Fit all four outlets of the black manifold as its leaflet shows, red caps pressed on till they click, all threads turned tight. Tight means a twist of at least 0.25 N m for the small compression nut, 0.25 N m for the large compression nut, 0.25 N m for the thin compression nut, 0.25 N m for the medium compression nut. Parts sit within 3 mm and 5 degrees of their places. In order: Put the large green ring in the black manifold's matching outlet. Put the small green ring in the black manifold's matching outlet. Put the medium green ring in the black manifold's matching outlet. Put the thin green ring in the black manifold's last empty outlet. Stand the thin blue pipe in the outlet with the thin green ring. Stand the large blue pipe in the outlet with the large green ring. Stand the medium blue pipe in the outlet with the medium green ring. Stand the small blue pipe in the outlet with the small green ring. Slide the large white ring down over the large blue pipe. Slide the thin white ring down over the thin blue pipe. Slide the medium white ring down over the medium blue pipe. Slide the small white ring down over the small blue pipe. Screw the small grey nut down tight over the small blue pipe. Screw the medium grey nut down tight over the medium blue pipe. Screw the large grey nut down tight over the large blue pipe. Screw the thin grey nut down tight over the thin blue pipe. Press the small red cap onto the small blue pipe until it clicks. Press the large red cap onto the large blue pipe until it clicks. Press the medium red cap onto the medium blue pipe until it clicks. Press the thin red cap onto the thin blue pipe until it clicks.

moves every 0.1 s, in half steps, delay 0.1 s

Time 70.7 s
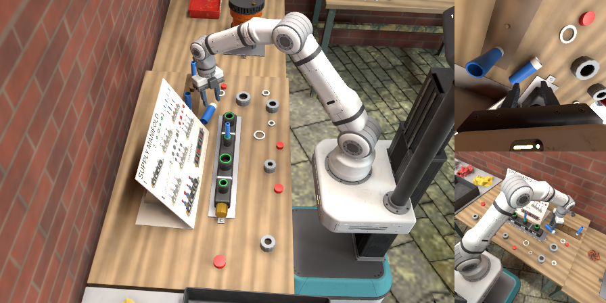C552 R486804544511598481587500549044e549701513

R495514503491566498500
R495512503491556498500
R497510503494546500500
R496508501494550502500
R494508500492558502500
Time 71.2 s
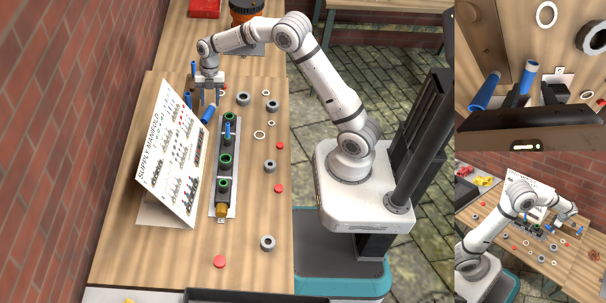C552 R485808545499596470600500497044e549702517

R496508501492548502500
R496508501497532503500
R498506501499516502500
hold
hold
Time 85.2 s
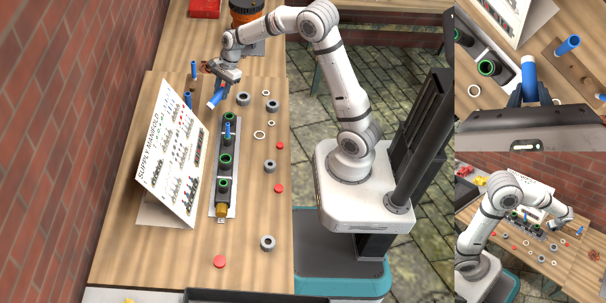C552 R494797545480596479426500568030e565689512

R486464429524492479500
R488464429524492479500
R490464428524494479500
R494464427524494479500
R496462429524492481500
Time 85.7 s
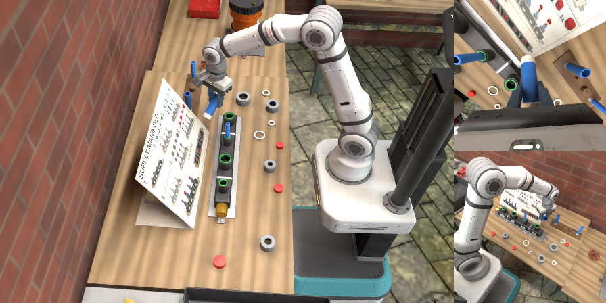C552 R491787526500600501422500563030e565684495

R500462428524492481500
R504462427524492481500
R506462428524492481500
R509460430526494481500
R513460429526494481500
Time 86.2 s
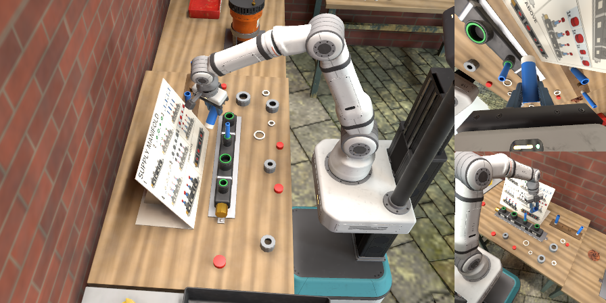C552 R492777507516596524418500557030e565682482

R517462430526492481500
R521460430527492483500
R523462428527494483500
R523464428527494483500
R521480429527492483500
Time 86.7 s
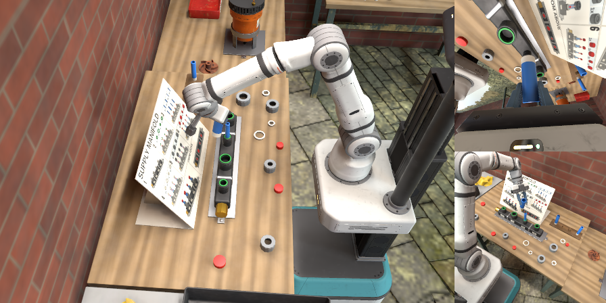C552 R497767488528583548414499551030e565681471

R522500432527492483500
R517518446525494485500
R510534468522494488500
R507536488516496492500
R503530495
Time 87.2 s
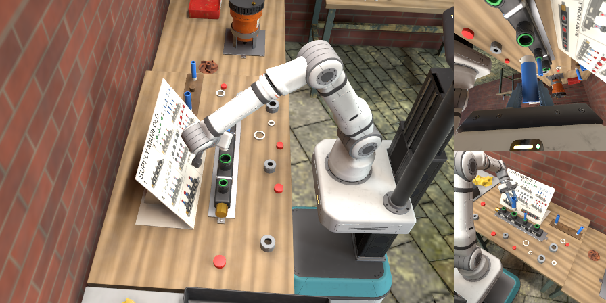C552 R501770475534566567411500546030e559686460

R502518499
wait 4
R500500500
hold
hold
R500516500
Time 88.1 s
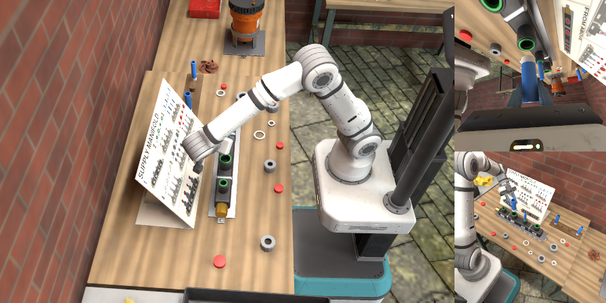C552 R501773474535564568411500545030e556688459

R502532499
R502540501499500498500
R502536501
R502528499
R502522499
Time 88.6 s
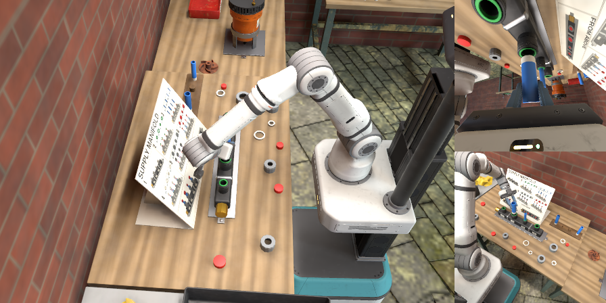C552 R501780474535564568411500545030e553690458

R500526500
R500532500
R500534500
R502530499
R502516499
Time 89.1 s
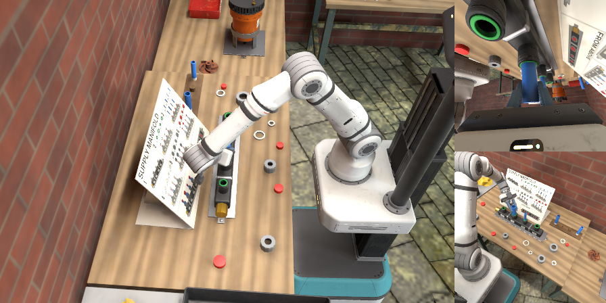C552 R501788474535564568411500545030e550692457

hold
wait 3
R502500499500500500511
hold
hold
hold
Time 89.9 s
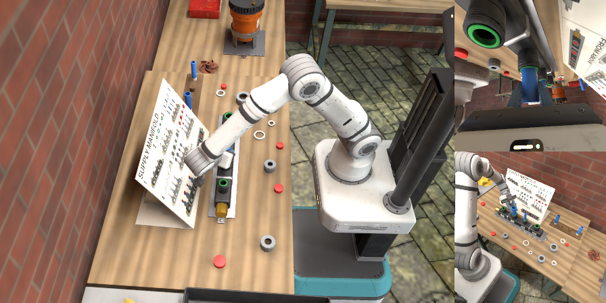C552 R501790474534564569411500545033e549693456

hold
hold
R501494502
R501488502
R500478500
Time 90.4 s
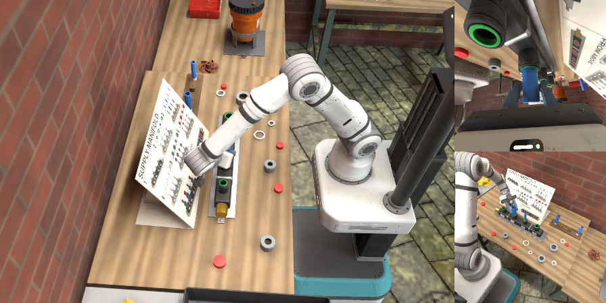C552 R502790474535564568411500545041e549693456

R498468501
R500458500498504501500
R501450498495510503500
R498452507489516507500
R490460523487520507500
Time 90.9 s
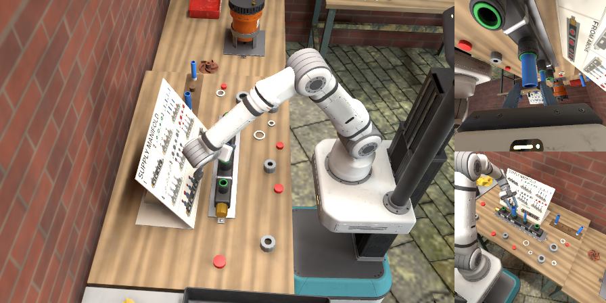C552 R502781474536566566412500548041e553690458

R483474539486522508500
R477488547486522510500
R476498552488522509500
R476504552488522509500
R474508552488522511500
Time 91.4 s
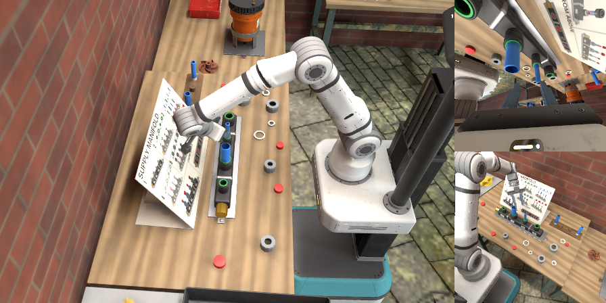C552 R497775484542576550423500564041e554688467

R475508554489522513500
R475510554489522513500
R473510555491520513500
R474508552491520513500
R474508552491522513500
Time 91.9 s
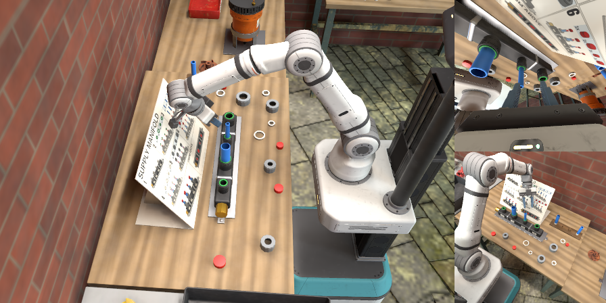C552 R490777498541585533438500578041e551690477

R473508555491522515500
R473510555491522515500
R472508553491522515500
R472508553493522514500
R473508555494522516500
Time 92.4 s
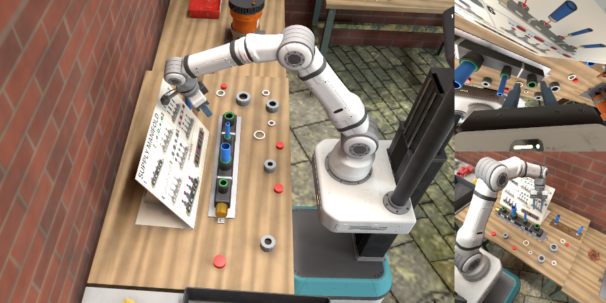C552 R483779512535592517455501589041e547693487

R473510555494522516500
R471508555496520516500
R471508555496520516500
R471508555496522517500
R471508555496522517500
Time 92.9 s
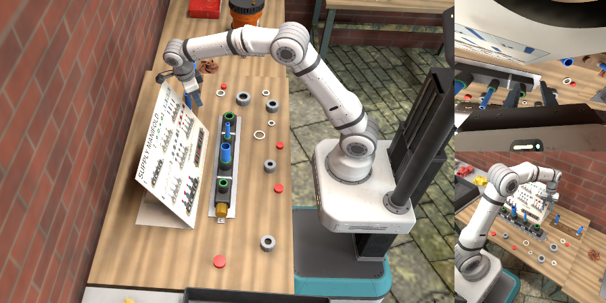C552 R475782526525597506473501596041e545697496

R471508555498522517500
R473510555498522517500
R474512550498522517500
R476514543500522516500
R480514536502520514500
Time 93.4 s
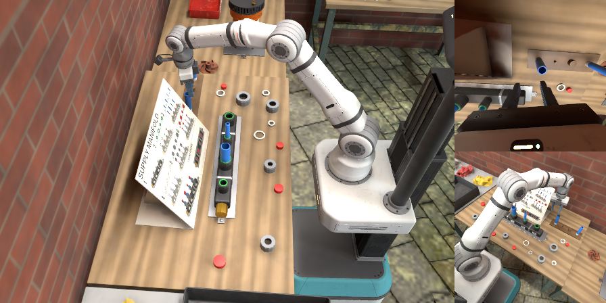C552 R467784541510599500493501600041e543701505

R484514527502518514500
R490514519501512510500
R496512509
R499508502
hold
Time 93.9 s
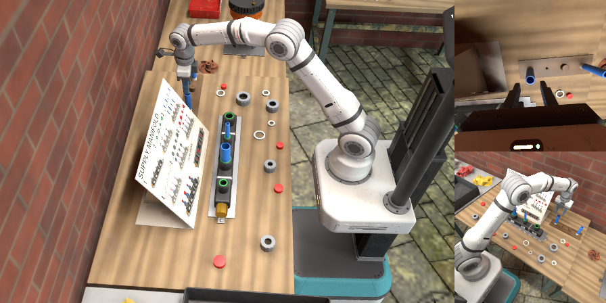C552 R464788547501600500506500600041e543703508

hold
hold
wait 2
R500520500
R500540500
R500552500
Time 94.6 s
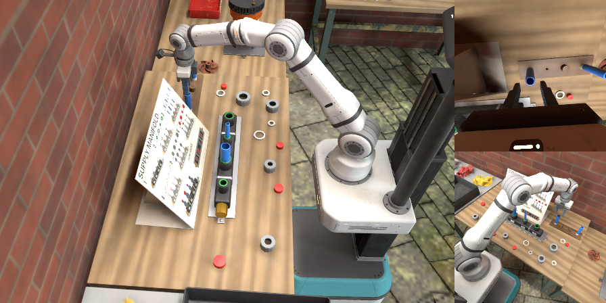C552 R464790547500600500506500600041e543703508

R500550500
R502542499
R502534499
R500518500
R500506500
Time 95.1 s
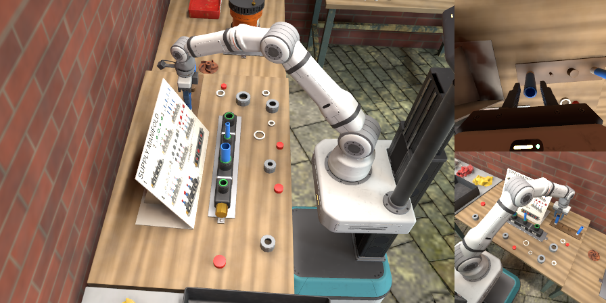C552 R464802547501600500506500600041e540707510

hold
hold
hold
R500500500500500500475
hold
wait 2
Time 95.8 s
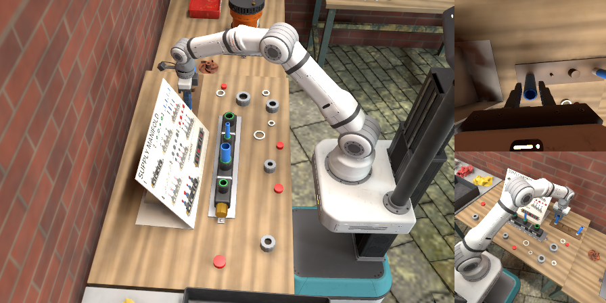C552 R464803547501600500506500600030e540707510

hold
hold
R500488500
R500468500500500500490
R500442500
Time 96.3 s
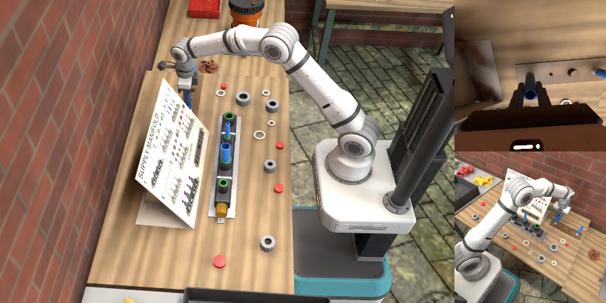C552 R464801547501600500506500600024e540707510

R500420500
R514414492
R537422476
R560438462
R574454452
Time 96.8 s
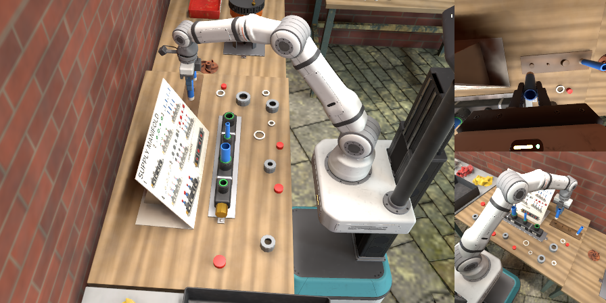C552 R469782544500600500506500600024e547699506

R580466450
R582472448
R582474448
R582476448
R576480451
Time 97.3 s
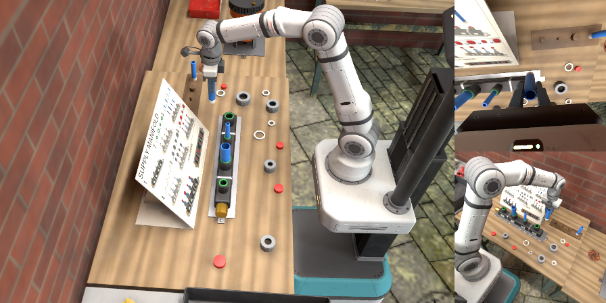C552 R490774531500600500506500600024e566683495

R568488458
R550498469
R530508480499502498500
R514510490
R505506497
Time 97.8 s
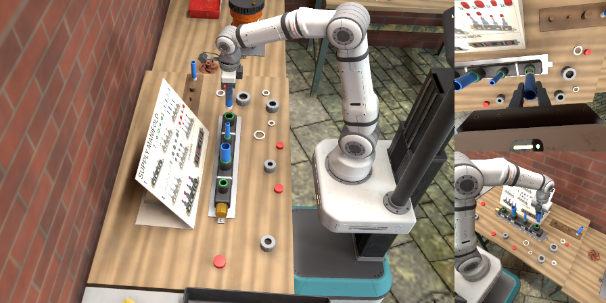C552 R503773522501600500507500600024e580676488

hold
hold
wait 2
R500516500
R500532500
R500540500
